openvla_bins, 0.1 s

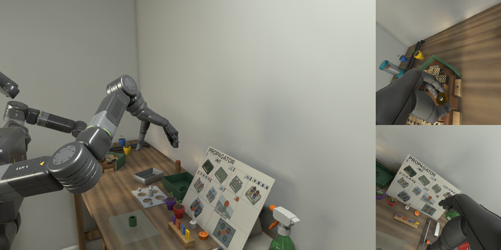R -104 67 1072, 1 97 25, 93 -10 35, 96, tips 15 -12 123, 21 106 124, 4 106 125, -13 107 122, -28 104 102. L -497 191 1811, 1 97 25, -48 22 -85, 21, tips 24 -27 124, 26 -64 126, 6 -62 125, -10 -41 57, -22 -42 51. Base. Camera 713, -1 -97 -25

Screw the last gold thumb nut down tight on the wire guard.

128 128 128 128 128 128 255 128 128 128 128 128 128 128 128 128 128 128 128 128 128 128 129 128 128 129 118 126 64 128 129 128 128 128 128 128 126 128 128 128 128 128 128 128 128 128 128
